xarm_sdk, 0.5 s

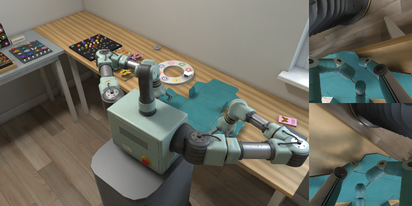R 360 -173 18, 0 29 -96, 1 96 29, 11, tips 0 -3 148, 17 10 108, -17 9 108. L 361 182 20, 0 -29 -96, 0 96 -29, 11, tips 0 3 148, 16 -10 108, -16 -9 108. Base. Camera -520 -487 1032, 58 48 -66, 62 -78 -3
right.set_servo_cartesian([360.0, -172.8, 18.5, 163.1, -0.1, 179.7])
right.set_gripper_position(69)
right.move_thumb(0.0, -2.9, 148.0)
right.move_index(16.6, 9.6, 108.3)
right.move_middle(-16.7, 9.3, 108.2)
left.set_servo_cartesian([361.5, 182.4, 19.8, -163.4, 0.1, 179.8])
left.set_gripper_position(67)
left.move_thumb(0.0, 2.7, 148.0)
left.move_index(16.5, -9.6, 108.2)
left.move_middle(-16.5, -9.3, 108.0)
base.move(0.0, 0.0, 0.0)

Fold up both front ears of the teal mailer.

right.set_servo_cartesian([359.3, -150.1, 58.3, 163.0, 0.0, 179.7])
right.set_gripper_position(0)
right.move_thumb(0.0, 1.0, 146.1)
right.move_index(16.8, 9.2, 108.9)
right.move_middle(-16.9, 9.3, 108.1)
left.set_servo_cartesian([361.1, 160.2, 59.1, -163.3, 0.2, 179.8])
left.set_gripper_position(60)
left.move_thumb(0.0, -1.2, 146.2)
left.move_index(16.3, -9.3, 108.7)
left.move_middle(-16.6, -9.3, 107.9)
